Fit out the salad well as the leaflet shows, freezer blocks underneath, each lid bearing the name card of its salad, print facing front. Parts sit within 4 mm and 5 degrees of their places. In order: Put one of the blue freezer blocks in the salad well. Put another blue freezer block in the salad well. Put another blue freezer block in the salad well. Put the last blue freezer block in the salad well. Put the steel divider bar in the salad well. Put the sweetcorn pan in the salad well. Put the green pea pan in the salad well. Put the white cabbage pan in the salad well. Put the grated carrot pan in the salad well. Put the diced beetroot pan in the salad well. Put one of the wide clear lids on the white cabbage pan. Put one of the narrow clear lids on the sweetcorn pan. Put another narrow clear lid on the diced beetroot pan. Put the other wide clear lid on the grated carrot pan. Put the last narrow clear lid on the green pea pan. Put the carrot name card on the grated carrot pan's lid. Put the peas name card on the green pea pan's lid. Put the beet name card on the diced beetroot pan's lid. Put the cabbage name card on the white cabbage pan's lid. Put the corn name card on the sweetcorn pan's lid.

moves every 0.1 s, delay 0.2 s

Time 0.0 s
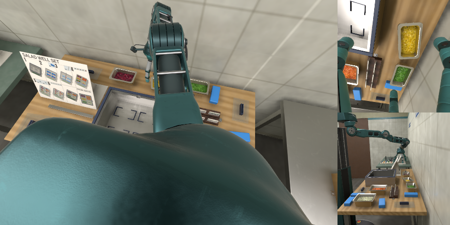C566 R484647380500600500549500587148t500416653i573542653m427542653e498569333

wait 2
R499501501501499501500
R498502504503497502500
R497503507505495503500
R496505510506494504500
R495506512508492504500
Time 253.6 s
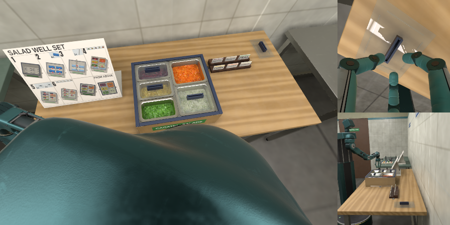C566 R359657290500600500597500524038t500473652i523514652m476514652e438607272

hold
R501510501
R501521501
R502531501
R501532500
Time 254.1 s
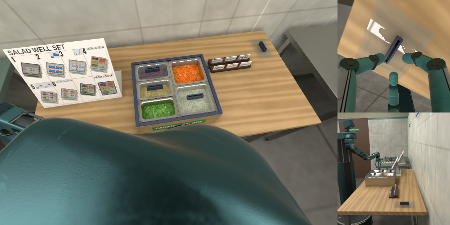C566 R359658290500600500597500524038t500473652i523514652m476514652e438607272

R501527500
R500518500
R500508500
hold
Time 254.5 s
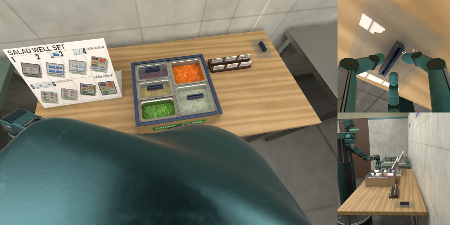C566 R360671290501600500597500524038t500473652i523514652m476514652e439607272

R500500500
hold
hold
Rt500502500i498499500m502499500
Rt500508500i493496500m507496500
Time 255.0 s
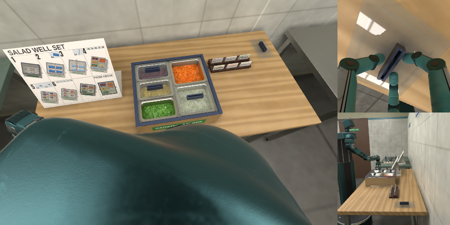C566 R360673290500600500597500524038t500473652i523514652m476514652e439607272

Rt500504500i498499500m503498500
Rt500504499i494497498m506497498
Rt500507497i490494495m510494495
Rt500512495i484491493m515491493
hold
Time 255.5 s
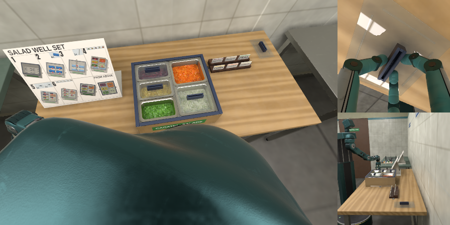C566 R360673290500600500597500524028t500478652i519511652m481511652e439607272

Rt500512495i491495496m509495496
Ri493496497m506496497
Rt500512495i494496497
R500499500i494495497m505496497
R500492500i494495497m505495497
R500483500t500513494i494495496m505495497
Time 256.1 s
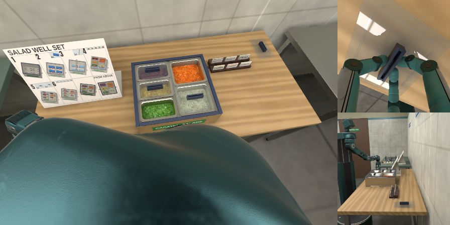C566 R360673290500600500597500524016t500479652i512507650m488507649e439607272

R500469500t500512495i492495495m508495496
R501457500
R500447500
R500443500
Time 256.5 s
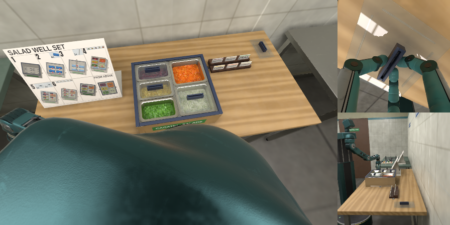C566 R360667290500600500597500524015t500479652i512507650m488507649e439608272

R500441500
R500441500
R500441500
R500441501
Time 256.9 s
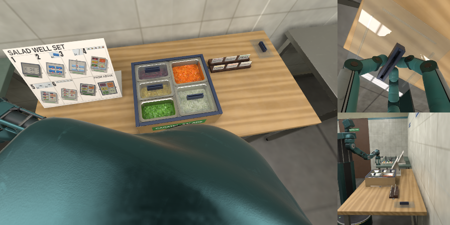C566 R360644290500600500597500524014t500479652i511506649m489506649e437605273

R503442506500502500500
R506445514500504500500
R512453526500506500500
R517462536500508500500
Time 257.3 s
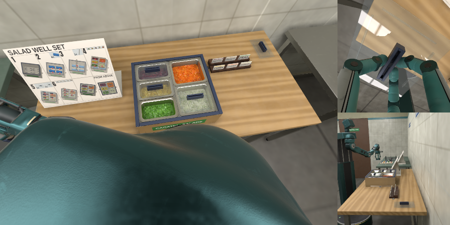C566 R360621291500600500597500524014t500479652i511506649m489506649e432594275

R522471544500510500500
R525478547500512500500
R528485548500512500500
R531489548500512500500
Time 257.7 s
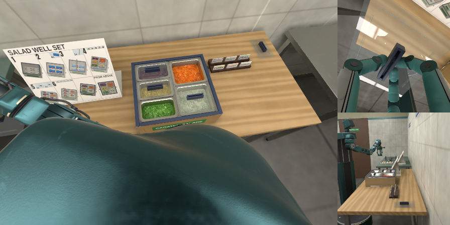C566 R367604304499600500599501513014t500479652i511506649m489506649e432586284

R533493547500512500500
R535495547500513500500
R538498545500513500500
R540499543500513500500
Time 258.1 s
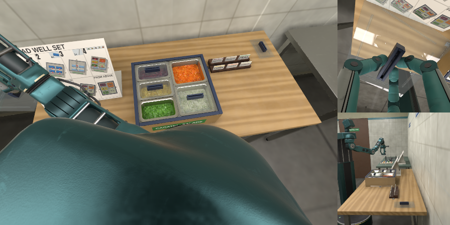C566 R379599324499600500600501496014t500479652i511506649m489506649e438585295

R541500541500513500500
R541500540501513501500
R544500538501513501500
R545501536500513500500
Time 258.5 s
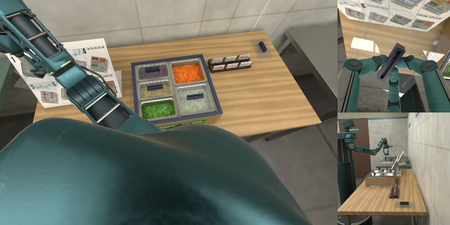C566 R394599342498600500597502477014t500479652i511506649m489506649e447587304

R547501534500513500500
R548500532501513500500
R550500530501513500500
R551501528500513500500
